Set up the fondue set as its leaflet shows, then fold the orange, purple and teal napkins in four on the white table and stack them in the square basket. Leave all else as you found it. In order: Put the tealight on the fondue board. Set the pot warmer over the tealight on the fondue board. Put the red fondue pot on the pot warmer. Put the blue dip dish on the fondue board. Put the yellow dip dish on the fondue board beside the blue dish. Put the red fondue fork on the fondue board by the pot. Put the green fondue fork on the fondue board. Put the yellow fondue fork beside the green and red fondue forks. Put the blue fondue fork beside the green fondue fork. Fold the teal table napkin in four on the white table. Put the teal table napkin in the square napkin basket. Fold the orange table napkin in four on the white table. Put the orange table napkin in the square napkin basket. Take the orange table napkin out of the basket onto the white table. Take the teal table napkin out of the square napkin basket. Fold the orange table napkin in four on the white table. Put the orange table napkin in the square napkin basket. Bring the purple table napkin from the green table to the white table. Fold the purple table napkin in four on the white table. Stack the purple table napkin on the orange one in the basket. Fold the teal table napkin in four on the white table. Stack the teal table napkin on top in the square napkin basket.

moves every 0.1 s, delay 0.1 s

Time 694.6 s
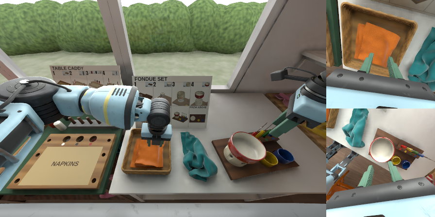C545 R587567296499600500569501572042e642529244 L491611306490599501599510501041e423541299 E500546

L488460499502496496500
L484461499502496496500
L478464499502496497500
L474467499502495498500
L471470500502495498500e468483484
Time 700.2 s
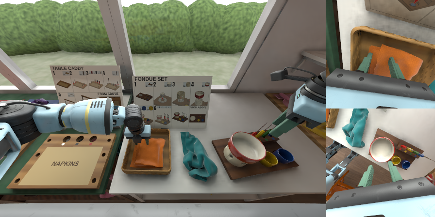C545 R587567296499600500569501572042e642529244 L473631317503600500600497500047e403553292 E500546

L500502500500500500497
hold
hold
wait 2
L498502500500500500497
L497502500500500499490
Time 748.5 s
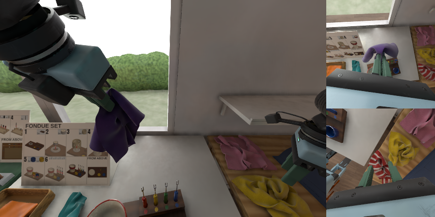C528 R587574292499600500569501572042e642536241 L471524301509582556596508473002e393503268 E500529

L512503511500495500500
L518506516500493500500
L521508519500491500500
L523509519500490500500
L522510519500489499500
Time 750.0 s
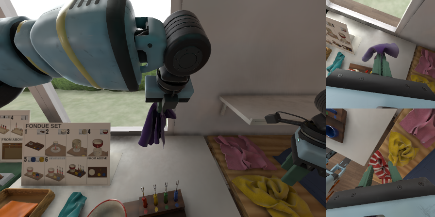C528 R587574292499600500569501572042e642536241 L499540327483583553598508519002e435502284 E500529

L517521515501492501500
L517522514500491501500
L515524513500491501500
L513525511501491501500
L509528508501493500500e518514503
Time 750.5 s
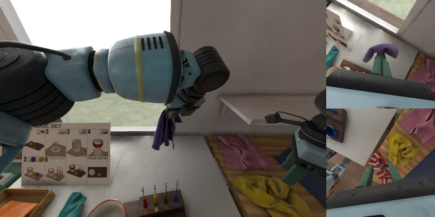C528 R587574292499600500569501572042e642536241 L509552335472583549593510536002e451510287 E500529

L507530506500495500500e514514503
L505531505500497500500e509515504
L504531504
L503532504
L503532502
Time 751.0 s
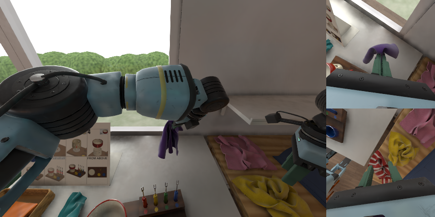C528 R587574292499600500569500572042e642536241 L513568339468582547589510544002e458518289 E500529

L503532501
L502530501
L501524501e502510502
L500516501
L500507500
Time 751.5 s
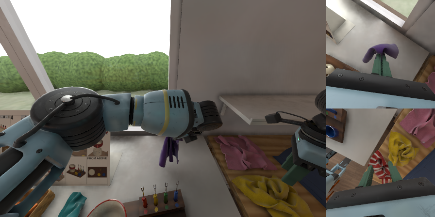C528 R587574292499600500569501572042e642536241 L514584340468582547589510544002e460526291 E500529

hold
hold
hold
hold
hold
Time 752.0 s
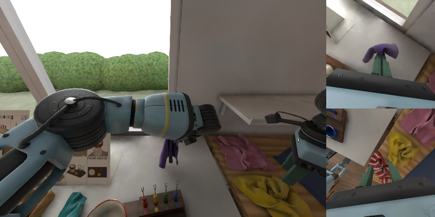C528 R587574292499600500569501572042e642536241 L514586340468582547589510544002e460527292 E500529

hold
hold
hold
hold
hold
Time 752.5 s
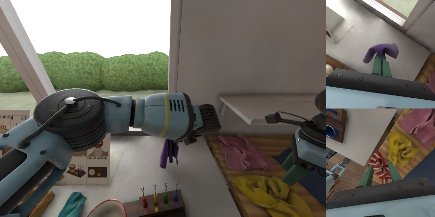C528 R587574292499600500569501572042e642536241 L514586340468582547589510544002e460527292 E500529

hold
hold
hold
hold
L502506502499500499500
L504513504497500498500
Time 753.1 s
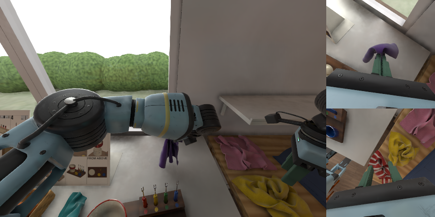C528 R587574292499600500569501572042e642536241 L514586340468583547589510544002e460527292 E500529

L502519506495500497500
L498520507494500496500
L490519506495500496500
L483516503496500496500
L480514502496500497500
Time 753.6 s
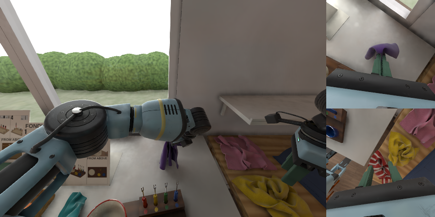C528 R587574292499600500569501572042e642536241 L512596343473588539590508543002e458534293 E500529

L479514502496500498500e479503504
L481515502496500497500
L482516502495499497500
L483519502495499497500
L483519502495500497500
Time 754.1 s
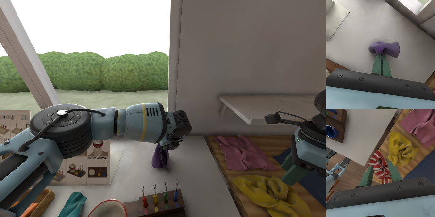C528 R587575292499600500569501572042e643536241 L502605345478592532590507543002e447537296 E500529

L484519502495500497500
L485519502496500497500
L485520502496500497500
L486521502496500497500
L487521502496500497500e489510500
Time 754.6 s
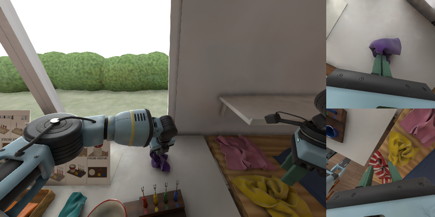C528 R587574292499600500569501572042e642536241 L494615346483596524591505542002e438544297 E500529

L489522501496500497500e491510500
L489522501496500497500
L490523500497500498500
L493517500498500498500
L495512499
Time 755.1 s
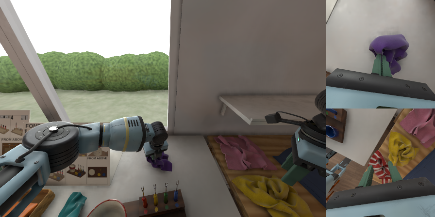C528 R587574292499600500569501572042e643536241 L488627346488598518591504541002e433550297 E500529

L498505500
L500502500499500500500
hold
hold
L500498499500500500514
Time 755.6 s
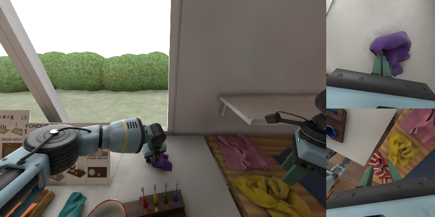C528 R587574292499600500569501572042e642536241 L487629346489598516591504541002e432553297 E500529

L500496500500500500528
L500492500
L500489500
L500492500
hold
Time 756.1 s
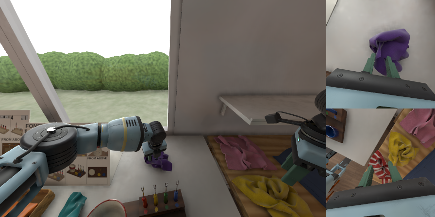C528 R587574292499600500569501572042e642536241 L487626346489598516591504541030e431551297 E500529

L500500500
hold
R499501501 L500499500
R494504507500497500500 L499494500500501499500
R488507514500494500500 L498488500499503498505
R482511520500491499500 L496482499497505498500e491488499
R478514525500490499500 L495480498497507498506
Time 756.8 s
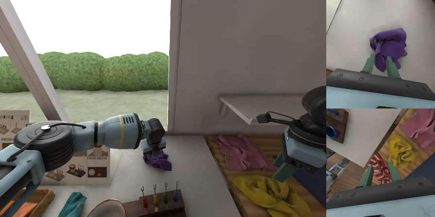C528 R583576296499600500565501576042e641536244 L486622346491598515592502538035e429549297 E500529

R475515526500489500500 L494478497497509498500
R474515525501489500500 L493478496497511498500
R473514523501491500500 L492477495498513499500
R473514523501492500500 L491478494498516501500
R472514523501492500500e479498527 L489479493498518501500
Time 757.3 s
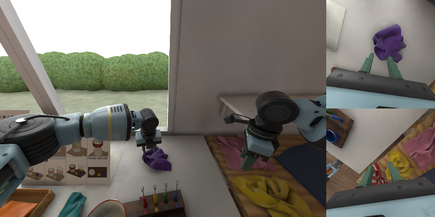C528 R569585309500600500549500587042e632535261 L483610344496599512598501519039e422543295 E500529

R471515522501492500500 L487479492499518501503e483486495
R471514521501493500500 L486480491499517501500e481485493
R470514520501493500500 L486479491499518501500
R471516519501492500500 L485481490498518501500
R471516518501492500500 L485481489499517500500
